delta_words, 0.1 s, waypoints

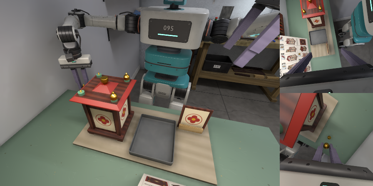R -291 399 555, 0 100 0, -99 0 -12, 25. L 281 143 377, -30 95 9, 29 0 96, 128. Base. Camera 552, 0 62 78, 100 -1 0

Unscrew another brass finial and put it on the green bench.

R left 7 down 67 away 18 cw 21 close 6 L right 0 tipaway 0 B500500500
